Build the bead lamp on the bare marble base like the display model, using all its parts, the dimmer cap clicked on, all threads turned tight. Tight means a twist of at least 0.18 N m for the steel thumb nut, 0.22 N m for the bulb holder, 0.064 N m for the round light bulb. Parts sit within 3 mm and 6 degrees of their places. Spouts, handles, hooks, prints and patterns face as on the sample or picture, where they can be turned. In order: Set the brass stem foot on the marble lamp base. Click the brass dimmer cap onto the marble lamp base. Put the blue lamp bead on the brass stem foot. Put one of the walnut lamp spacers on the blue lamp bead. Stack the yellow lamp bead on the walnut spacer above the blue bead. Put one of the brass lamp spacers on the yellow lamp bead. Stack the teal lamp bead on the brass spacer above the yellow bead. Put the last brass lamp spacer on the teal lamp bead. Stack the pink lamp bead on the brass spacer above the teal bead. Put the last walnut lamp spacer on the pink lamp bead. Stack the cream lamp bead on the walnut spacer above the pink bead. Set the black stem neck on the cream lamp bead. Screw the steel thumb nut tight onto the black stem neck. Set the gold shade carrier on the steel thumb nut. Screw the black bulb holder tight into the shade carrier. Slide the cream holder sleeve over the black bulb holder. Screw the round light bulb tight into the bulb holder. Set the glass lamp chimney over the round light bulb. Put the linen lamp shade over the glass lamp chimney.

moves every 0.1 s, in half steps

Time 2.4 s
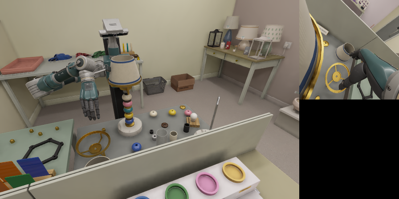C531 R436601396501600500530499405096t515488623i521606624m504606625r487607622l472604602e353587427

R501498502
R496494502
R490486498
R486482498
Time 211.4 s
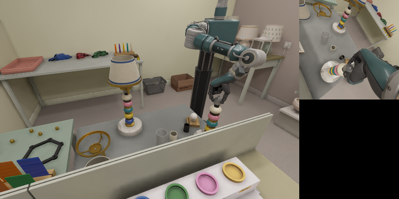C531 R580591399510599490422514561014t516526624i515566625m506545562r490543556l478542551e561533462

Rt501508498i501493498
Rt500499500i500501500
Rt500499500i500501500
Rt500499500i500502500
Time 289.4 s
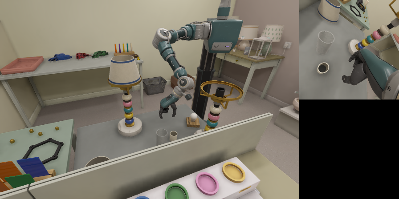C531 R526635422506600500402506483036t515512624i515582625m507544574r490540566l479539560e519538488

R542552468496444506500
R554526451496444506500
R548514448495454504500
R531516458497472504500
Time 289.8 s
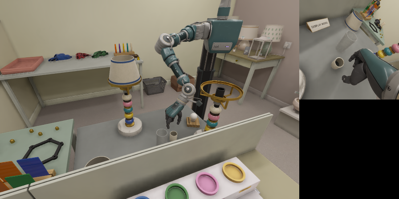C531 R535643413502600500415501447036t515512624i515582625m507544574r490540566l479539560e524544484

R512516474498486501500
hold
R502500499
hold
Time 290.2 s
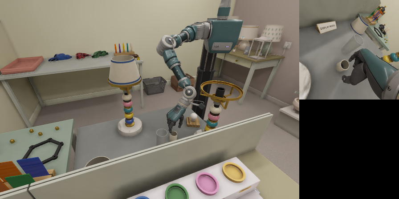C531 R536645409501600499419501442036t515512624i515582625m507544574r490540566l479539560e526546483

hold
R497514495
R492532488t500504500i500497500e522520482
R490538485t500510500i500492500e525524483
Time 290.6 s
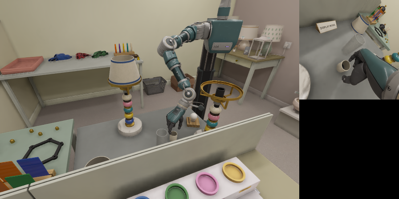C531 R535649408501600499418501442035t515512624i515581625m507544574r490540566l479539560e527548481

R495532485498500501500t500513500i500488500
R497518495t500511500i500488500
R500506500t500503500i500494500
Rt501502499i501496499r500500499l500500499
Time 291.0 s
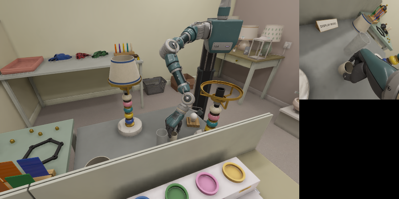C531 R534653406501600499418500442023t514520625i514574626m507544574r490540566l479539560e530551480

Rt501507498i501492498m500500497r500500497l500500497
Rt501509498i501491498l501500497
Rt501511498i501490498m500500497r500500497
R502496504m500500497r500500497l501501497
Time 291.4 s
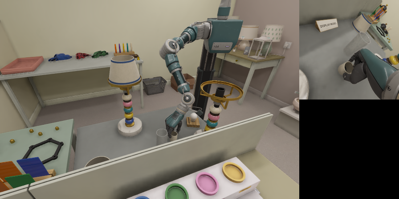C531 R534653406501600499418500442023t515520624i515573625m507544571r490540563l479539557e530551480

R496480506m500500497
R487462509m500500497r500500497
R466444521500496500500m500500497r500500497l500500498
R448430534500492500500e433466564
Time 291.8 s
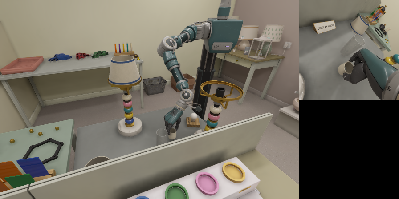C531 R531647407501600499419500441023t515520624i515573625m507544567r490540560l479540554e525546483

R441410538500490500500m500500497r500501497l500500498e431456572
R449392532500490500500e440446569
R476376514500490500500e458440554
R502370499m500501498r499501499l500501499e474448537
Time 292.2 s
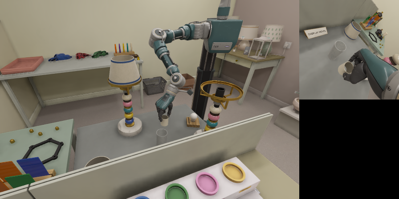C531 R520629414501600498423500437023t515520624i515573625m507544565r491541557l479540552e512536498

R522366487500496500500e488450521
R533368481e498454505
R541372480r500501499l500501499e507456492
R548374476e513458485
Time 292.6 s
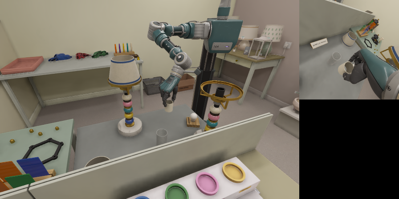C531 R525602411501600498424499435023t515520624i515573625m507545563r490541557l479541552e511526500

R557378474e520454477
R565382475e527456469
R574386475501502502500e535452463
R584394476e546452453
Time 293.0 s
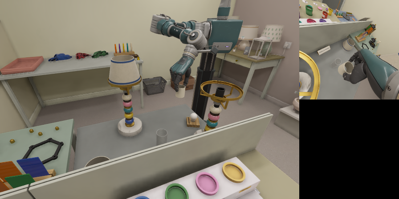C531 R539574405501600498424499435023t515520624i515573625m507545563r490542556l478542551e516516494

R597406479500504500500e553454449
R607422483500506500500e560460446
R621442487500508500500e571466441
R627466491500508500500e580466441
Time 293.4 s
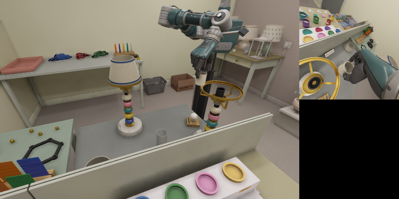C531 R557559401501600498422499437023t515520624i515573625m507545563r490542556l478542551e529507483

R619496497500508500500e576478447
R598520501500508500500e565494455
R563534502
R533536504502502499500
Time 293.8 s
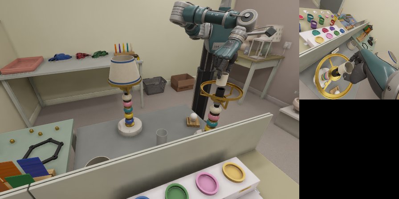C531 R580559400500600498419499442023t515520624i515573625m507545563r490542556l478542551e542504474

R511524504
hold
hold
hold
R504500503
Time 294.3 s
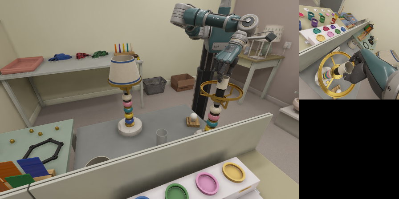C531 R582563400501600499418500442023t515520624i515573625m507545563r490542556l478542551e543506473

R504506503
R501510502
R501510502
R501508502
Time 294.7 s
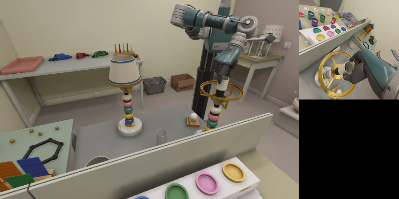C531 R581565400501600499418500442023t515520624i515573625m507545563r490542556l478542551e543507473

R504508503
R504506503
Rt500510498r500501500
hold
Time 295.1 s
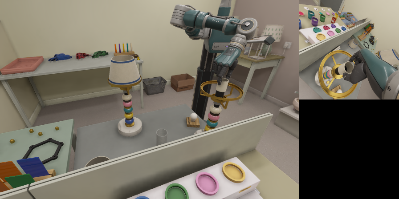C531 R582566400501600499418500442023t515520624i515573625m507545563r490542556l478542551e543507473

hold
R501512502
R501528502
R501542502
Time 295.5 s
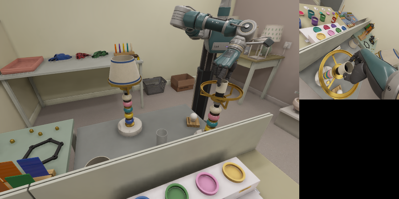C531 R582569400501600499418500442023t514520624i515573625m507545563r490543556l478542551e542509472

R504542503
R504536503497500499500
R504524503t500508499i501492499e501506497
R501512502t500503500i500497500e503504496
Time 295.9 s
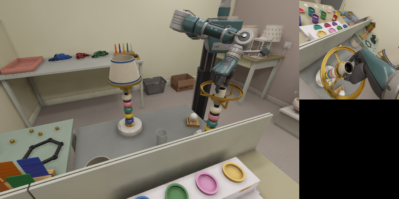C531 R582576400501600498419500442023t514520624i515573625m507545563r490543556l478542551e542512472

R502504504t500499500i500501500e503504496
Rt500499500i500501500
Rt500498500i500502500
R503500501t500498500i500502500
Rt500496500i500504500
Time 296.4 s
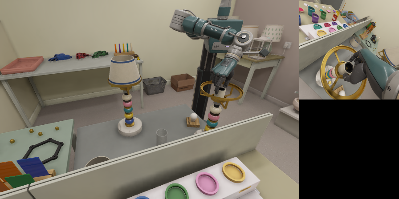C531 R581578400501600498418500442027t514518624i515575626m507545563r490543556l478542551e542512471

Ri500504500m500500502r500499501l500499501
Rm500499506r500499502
Rt501499500r500498506l501498505
R500488504m500500506r500499504l501499504
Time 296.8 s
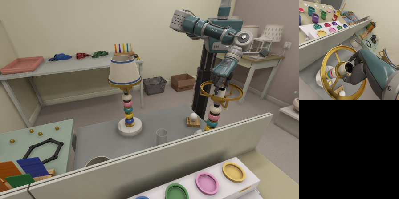C531 R582578400501600498418500442031t514515624i515579626m507544568r490542558l478540553e542512471

R499472507500498500500m500500506r500497504l501498504
R488454521501488497500t500495500i500505500r500498503l500500504
R475442544505474496500r500499503l500500504
R455446571507464492500r500500502e413480576
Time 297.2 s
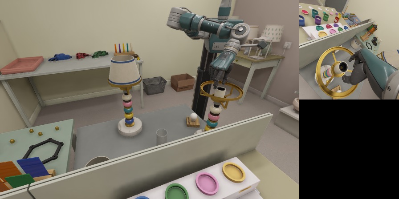C531 R579570404503600500424502435036t515512624i515583626m507544574r490539563l479539558e536509477

R445464596513458489500r500500502e398496597
R448492608514464488500r500501501e404512600
R462522608515476490500r500501501e424526586
R480556595515484490500r500501501e445536565
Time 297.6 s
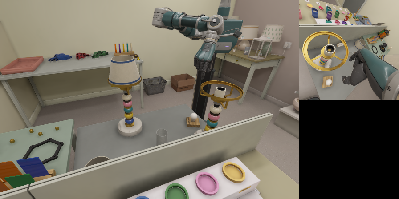C531 R569566422509599508441512420039t515510624i515584626m507544574r490540565l479539559e517510496

R494588579514484493500e458544547
R504610558513476494500e472548529
R510622542513464496500e479550517
R512626530512452497500e487550506
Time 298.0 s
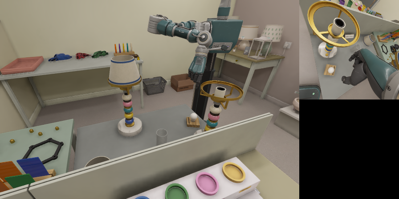C531 R568589438511597521458523412039t515510624i515584626m507544574r490540566l479539559e511519503

R515630522510444497500e496550495
R516630514508440498500e506544481
R516630510508438498500
R517622507506442499500
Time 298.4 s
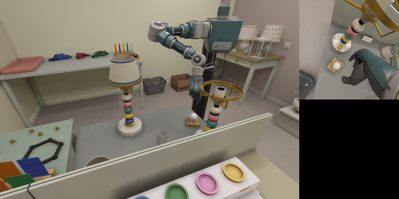C531 R571616442501595531498531405039t515510624i515584626m507544574r490540566l479539559e512529499

R513610505504450500500
R510588502503464501500e519530471
R505562502501480502500
R504536503500492500500
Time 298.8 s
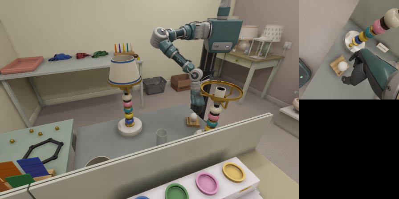C531 R572635442492594533523534409039t515510624i515584626m507544574r490540566l479539559e516536493

R503514501
hold
R503498501498500501500
hold
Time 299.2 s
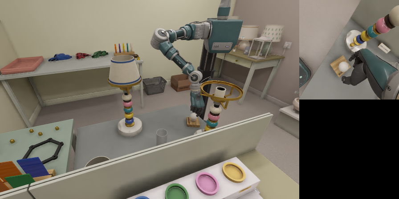C531 R572637442492594532524533409039t515510624i515584626m507544574r490540566l479539559e516537492

hold
hold
R501512502
R501526502
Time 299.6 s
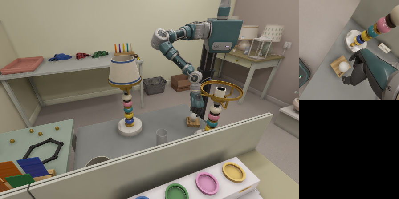C531 R572638442491594532524533409039t515510624i515584626m507544574r490540566l479539559e516538492

R503540501
R503544501t500503500i500498500
R501538502t500509500i500492500
R501528502t500512500i500488500
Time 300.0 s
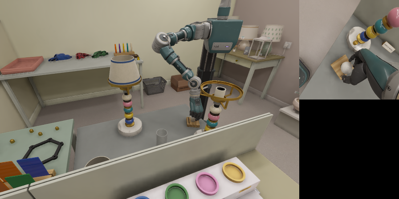C531 R572647442491594532524533409032t515514624i515579626m507544574r490540566l479539559e518542490

R502514504t500511500i500488500
R501504502500500500500t500509500i500489500
Rt501499500i501497499
Rt501503499i501494498m500500499r500500499l500500499
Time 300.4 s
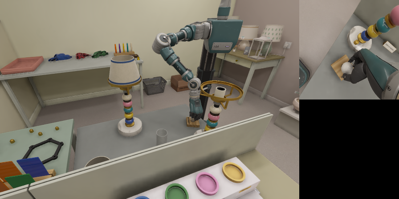C531 R572648442492594532524533409025t515518625i515573626m507544574r490540566l479539559e519544490

Rt501508498i502491497m500500497r500500497l501500497
Rt501510499i501492499
R504496503t501511499i501491499m500500497r500500497
R504480503500496500500m500500497r500500497l500500498
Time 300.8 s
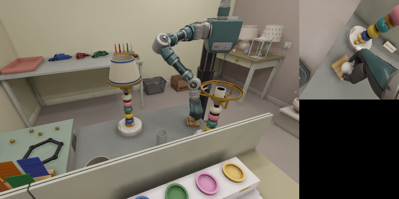C531 R572648442492594532525533409023t515519624i515573625m507544570r491540563l479539557e519544490

R501460502500490500500i501490498m500500497l500500498e486486516
R497436504500472500500t500509498m500500497r500500497l500500498e478472524
R497420508500456500500m500500497r500500497l500501498
R497412508500442500500
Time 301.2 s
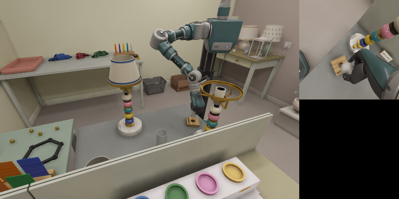C531 R571636443486594530541533415024t515519624i515572625m507544567r491540560l479540554e515538494

R495414509501434502500m500500497r499501498l500501498
R495418509501430502500
R497420508500430500500
R496420506500430500500m500501498r500501498l500501498e494470514
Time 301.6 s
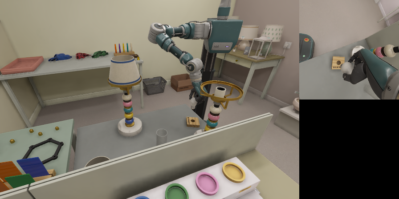C531 R569619444473594519575533443024t515519624i515572625m507544564r490541558l478541552e512530499

R498420505500428500500e495470512
R499416503500428500500
R500412500503430501500t501510499r500502499
R501404497503430501500
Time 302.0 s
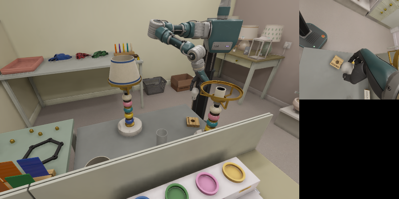C531 R568600444466594502594534492024t515519624i515572625m507545563r490542556l478542551e511524501

R505396491501430502500
R510386484500430500500e519462480
R514380475500430500500e531452467
R517380463501430502500
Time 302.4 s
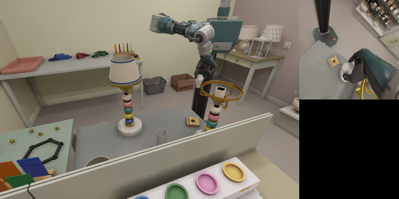C531 R570576439470594485586534538024t515519624i515572625m507545563r490543555l478542551e515516497

R519384453501430502500
R523400442501430502500e560460441
R526416434500430500500e570458439
R526438427501430502500e576468438
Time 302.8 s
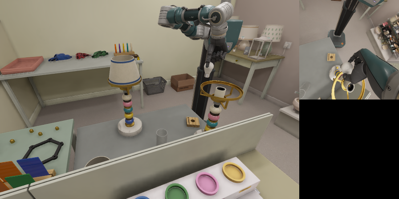C531 R574558428479594473561534571024t515519624i515572625m507545563r490543555l478542551e526508486

R525456423499430503500e580482436
R524476421498430501500e581496438
R522490422498430501500e583506442
R518510429498436501500e577514449
